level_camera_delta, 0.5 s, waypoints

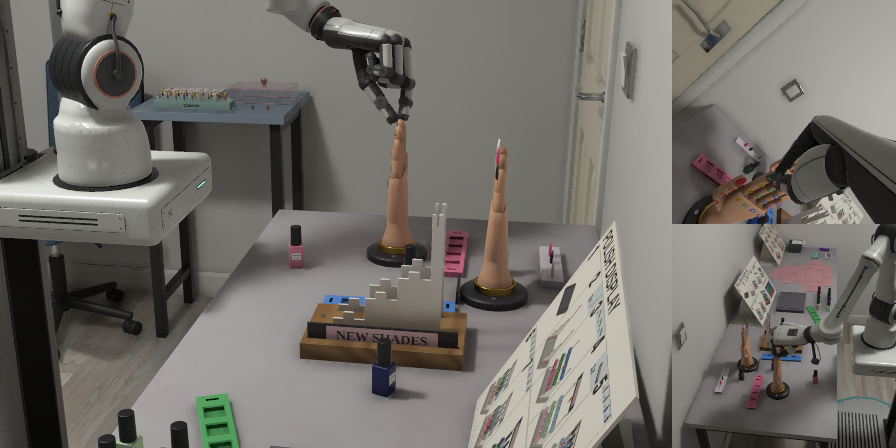R 105 363 1637, 23 89 -38, 92 -33 -21, 0, tips 21 57 176, 23 77 178, 9 64 89, -14 60 80, -31 60 72. Base. Camera 627, 0 33 94, 100 1 0

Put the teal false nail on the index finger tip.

R500502501500500500501t501510497i502491496m500500500r499500501l501500500 B500500500
